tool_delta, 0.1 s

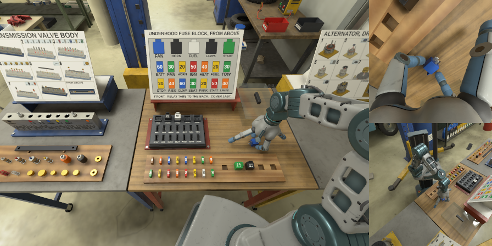R 335 648 362, 0 100 0, -7 0 100, 41, tips 0 -30 158, 124 0 138, 0 30 157, -124 0 138. Base. Head 29 54. Camera 678, 0 81 58, 100 0 0

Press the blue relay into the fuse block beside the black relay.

R500499509500500500499t500500500i500500500m500500500r500500500
